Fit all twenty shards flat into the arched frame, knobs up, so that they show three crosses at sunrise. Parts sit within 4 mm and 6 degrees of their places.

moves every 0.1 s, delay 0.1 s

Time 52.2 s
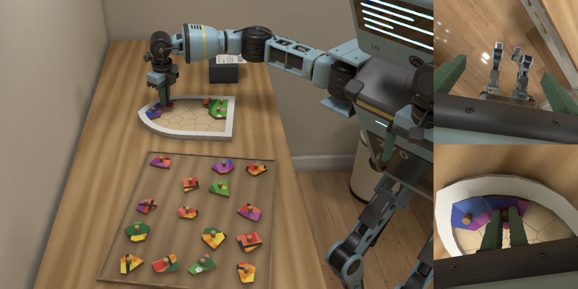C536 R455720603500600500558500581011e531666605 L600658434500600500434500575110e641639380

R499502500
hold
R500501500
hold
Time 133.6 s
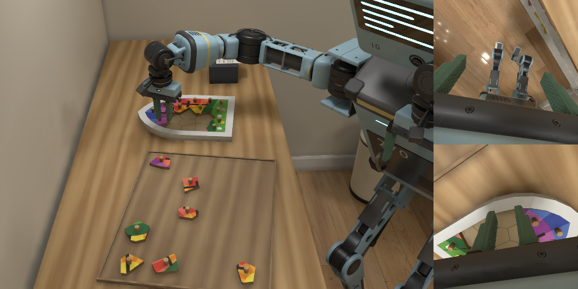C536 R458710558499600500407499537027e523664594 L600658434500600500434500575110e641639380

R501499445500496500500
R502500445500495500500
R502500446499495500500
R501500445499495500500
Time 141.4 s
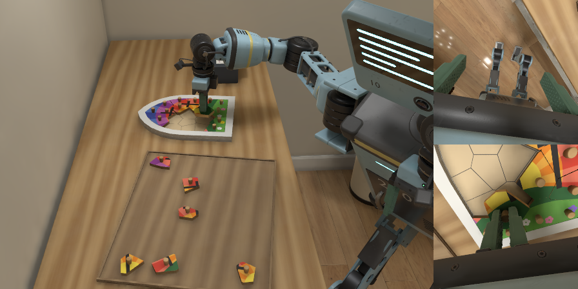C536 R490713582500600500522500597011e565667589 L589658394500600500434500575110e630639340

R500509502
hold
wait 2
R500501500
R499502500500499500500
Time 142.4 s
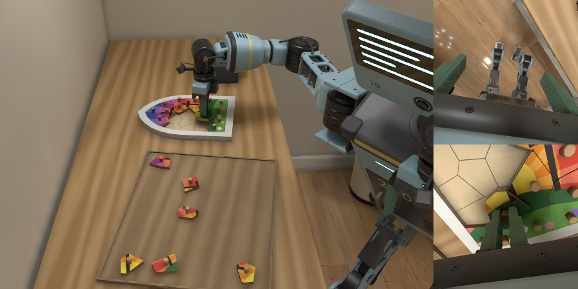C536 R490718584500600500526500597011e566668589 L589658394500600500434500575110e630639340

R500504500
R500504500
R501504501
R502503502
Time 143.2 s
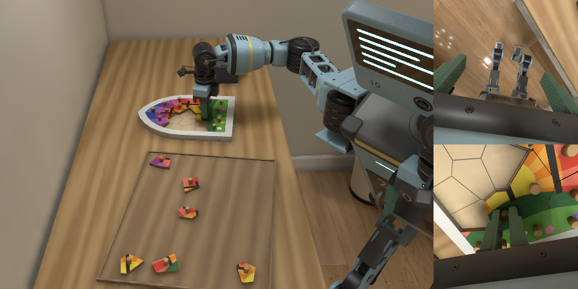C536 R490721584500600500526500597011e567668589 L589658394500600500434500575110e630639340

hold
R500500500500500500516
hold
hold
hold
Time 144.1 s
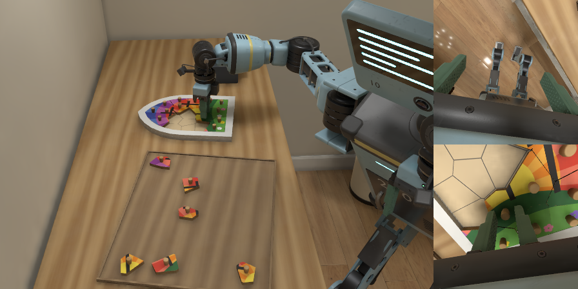C536 R490717584500600500526500597027e567667589 L589658394500600500434500575110e630639340

R497492475e494501499
R495496463500499500500e490501498
R494499454500498500500e483500496
R493500448e478500494
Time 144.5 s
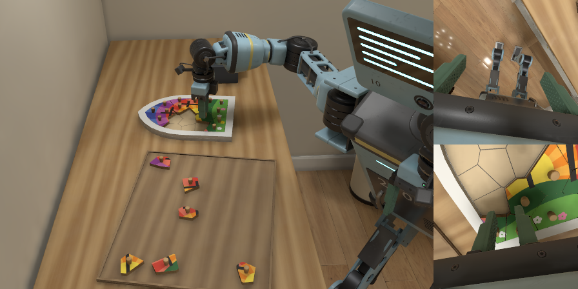C536 R489714571500600500524500597027e562667588 L589658394500600500434500575110e630639340

R493499446e476499493
R494500445500499499500e472501491
R493500446499498500500
R493501445499498500500
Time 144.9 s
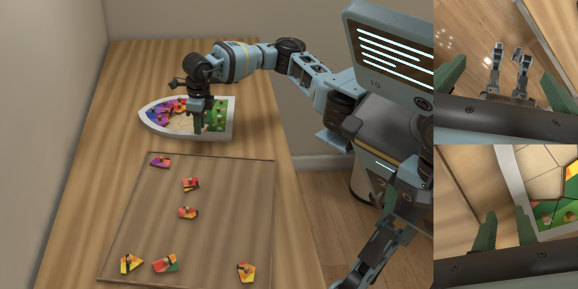C536 R486714548500600501522499597027e550667584 L589658394500600500434500575110e630639340

R493500445
R493500446500499500500
R493500446
R493500445500498500500
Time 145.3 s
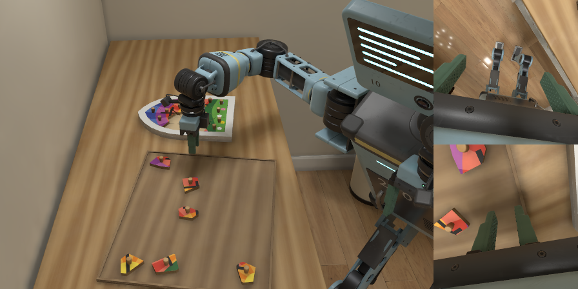C536 R482714524500600500521500598027e535665576 L589658394500600500434500575110e630639340

R493500445
R494500445499499500500
R494500446499499500500
R493499446500499500500
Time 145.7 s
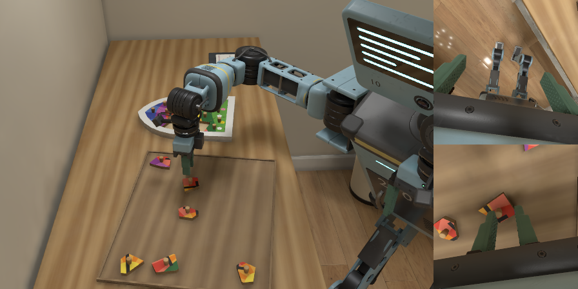C536 R479714503500600500519500598027e523665566 L589658394500600500434500575110e630639340

R493499445500498500500
R493500445
R493500446e475497455
R494500446500499501500
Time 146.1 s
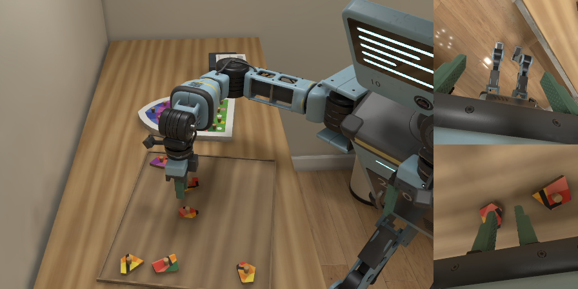C536 R476714476501600500517500599027e506665543 L589658394500600500434500575110e630639340

R494499445500498501500
R493500445499498500500
R493500447
R494500449500499501500
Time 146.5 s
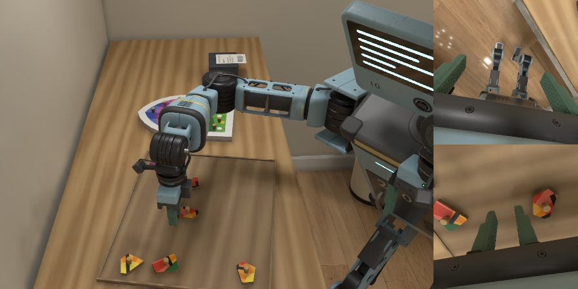C536 R473714453501600500515500599027e499665521 L589658394500600500434500575110e630640340

R495502454500498501500
R495505462
R496507473
R498508484
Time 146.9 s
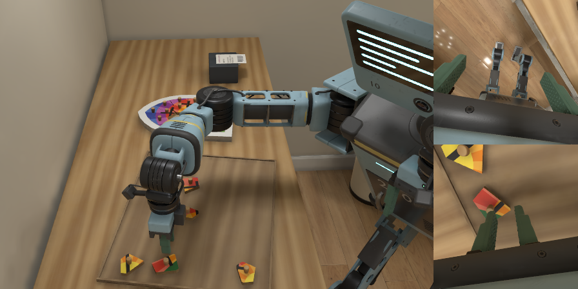C536 R470715435500600501513499599027e498665506 L589658394500600500434500575110e630640340

R499506492
hold
hold
hold
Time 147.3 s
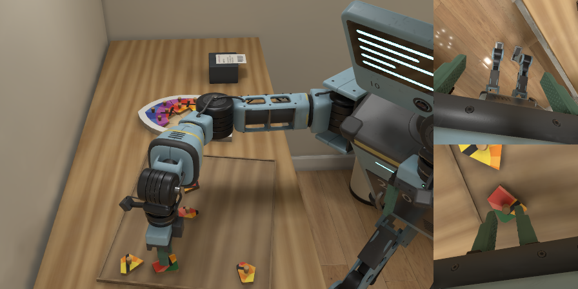C536 R470718431500600500513500599027e498666501 L589658394500600500434500575110e630640340

hold
R499505501500499500500
R499509501
R499511501
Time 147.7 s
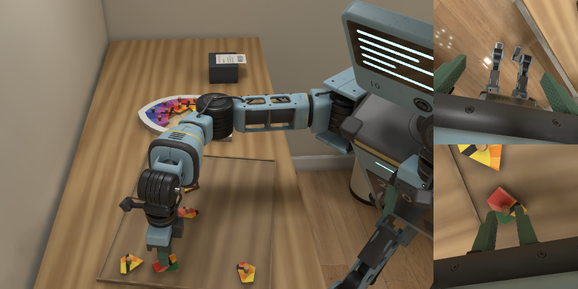C536 R470720431500600500512500599027e498667502 L589658394500600500434500575110e630640340

R499509500
R500507500
R501504500
hold
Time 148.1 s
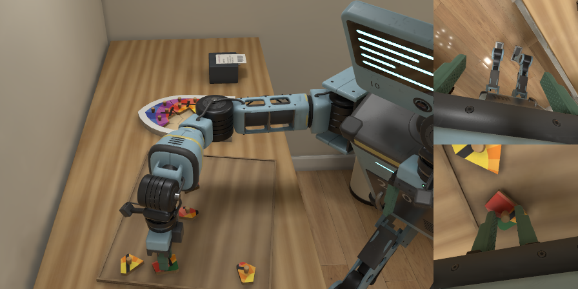C536 R469723431500600500512500599027e498669502 L589658394500600500434500575110e630640340

hold
R500500500500500500480
hold
hold
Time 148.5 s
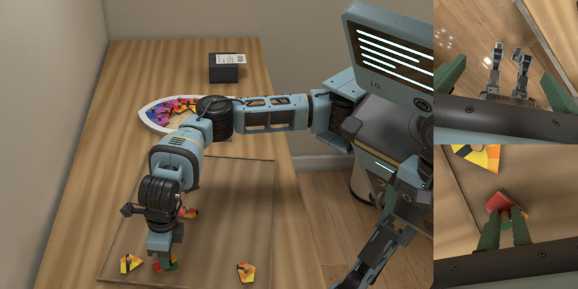C536 R469723431500600500512500599011e498669502 L589658394500600500434500575110e630640340

hold
hold
R500500500500500500496
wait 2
R500490500
R500480501
R501476505500497500500
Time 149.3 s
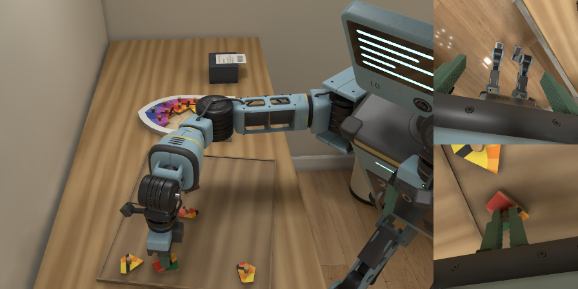C536 R469721431500600500512500599011e498668502 L589658394500600500434500575110e630640340

R501478512500494500500
R502484524500492500500e500490524
R504491536500491500500
R505497545500490499500
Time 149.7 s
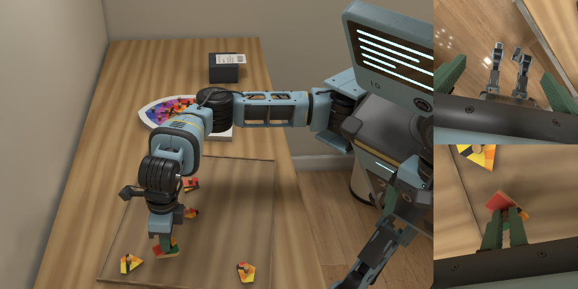C536 R470712437499600500504500600011e498664508 L589658394500600500434500575110e630639340

R506500550500490499500
R506500552500490500500
R506500552501490500500
R505500552501490499500
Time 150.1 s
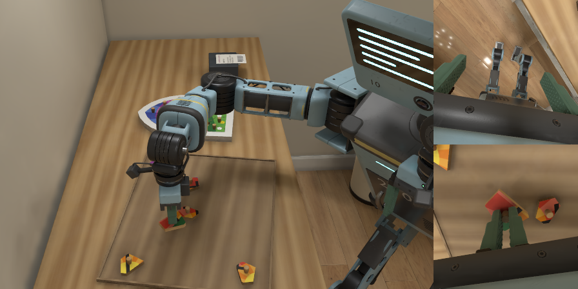C536 R473711461499600500487500599011e503664534 L589658394500600500434500575110e630639340

R505500552500490499500
R506500553500490500500
R506500552500490500500
R506500552501490499500
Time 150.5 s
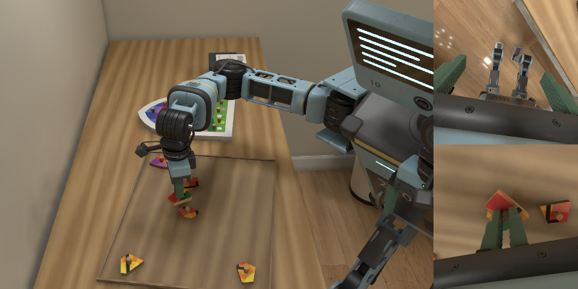C536 R476711484499600500472500596011e512665553 L589658394500600500434500575110e630639340

R506500552501490499500
R506500552500491500500
R506500552500491500500
R506500553500490500500e533502531
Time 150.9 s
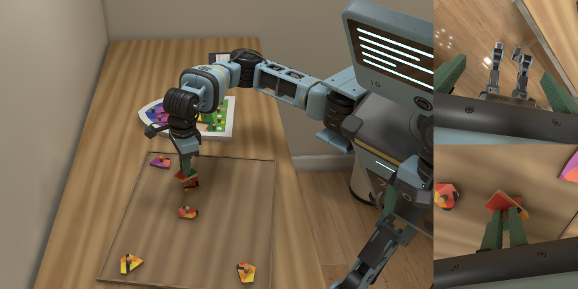C536 R478711503500600500460500592011e522665565 L589658394500600500434500575110e630639340

R505500552500490500500e532504526
R505500552500490500500e533506524
R506500552501490500500e532503520
R506500553501490500500e532502518
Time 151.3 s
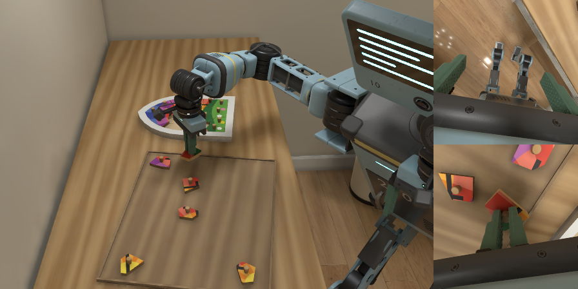C536 R482711529500600500445500583011e541667580 L589658394500600500434500575110e630639340

R506500552500490500500
R506500552500490500500
R506500552501490500500
R505500549501490500500e522504508
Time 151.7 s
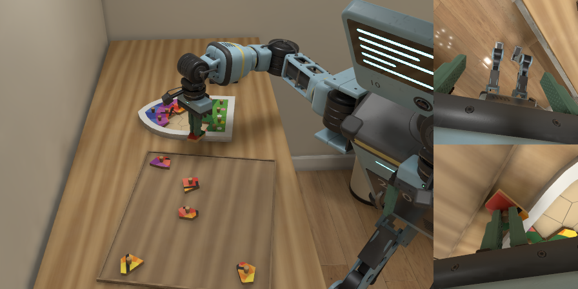C536 R485711552500600500433500574011e554667586 L589658394500600500434500575110e630639340

R505501544500490500500
R504504534500491500500
R503508523501492500500
R501512512501494500500
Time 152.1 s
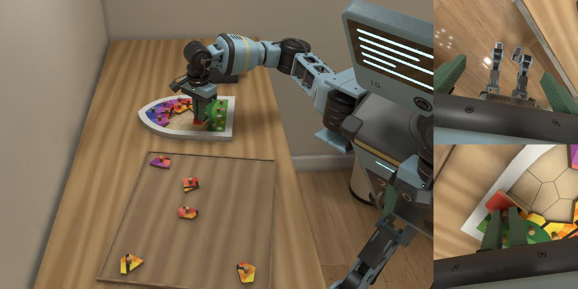C536 R487712568500600500424500565011e560668587 L589658394500600500434500575110e630639340

R500514506500497500500
R500510502
hold
hold
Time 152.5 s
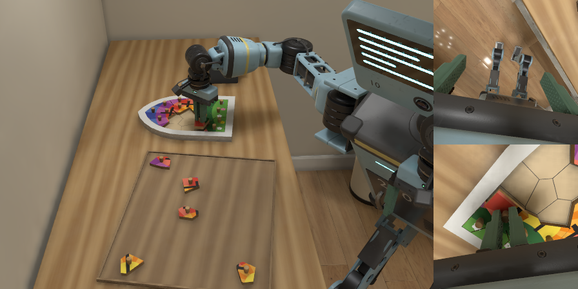C536 R487717572500600500420500561011e561668588 L589658394500600500434500575110e630639340

hold
R500500500500499500500
R500502500
R500503500
R500505500
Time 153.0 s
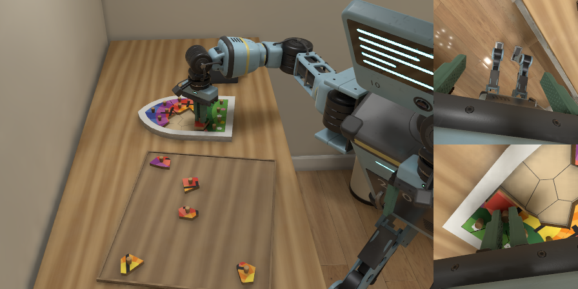C536 R487717571500600500420500560011e561668588 L589658394500600500434500575110e630639340

R500506500
R500505500
R500504500
R501504499
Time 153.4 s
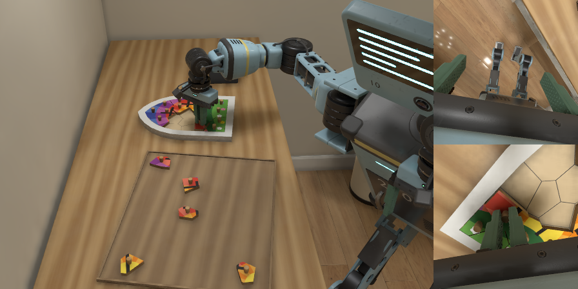C536 R487720571500600500420500560011e561668588 L589658394500600500434500575110e630639340

R501503499e500503500
R500502500e500503500
R500501500e500502500
hold
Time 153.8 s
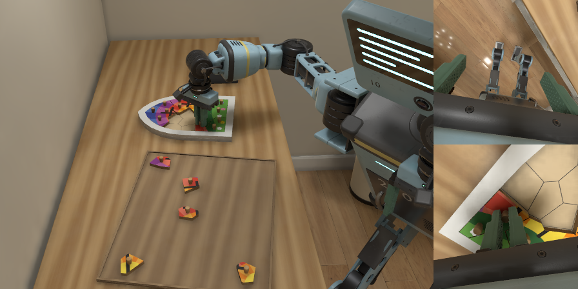C536 R487721571500600500420500560011e562669588 L589658394500600500434500575110e630639340

hold
R500500500500500500516
hold
hold
